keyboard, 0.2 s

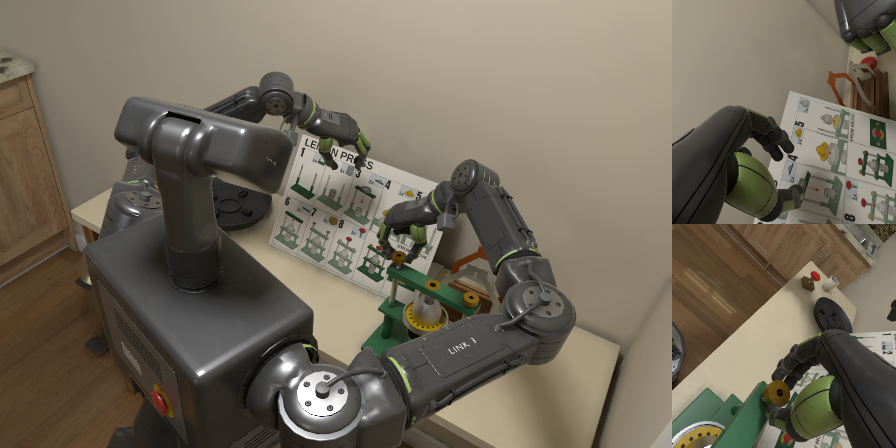R 172 725 834, 0 100 -1, -92 0 40, 21, tips 15 28 124, 24 64 125, 7 63 125, -10 43 56, -22 42 51. L 64 644 1028, 22 95 22, -97 23 -2, 34, tips 14 -22 124, 24 -71 125, 6 -71 125, -10 -40 66, -21 -39 60. Base. Camera 977, 4 62 78, 100 -7 0

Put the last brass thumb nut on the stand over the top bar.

R> d1 f6 s1 x15
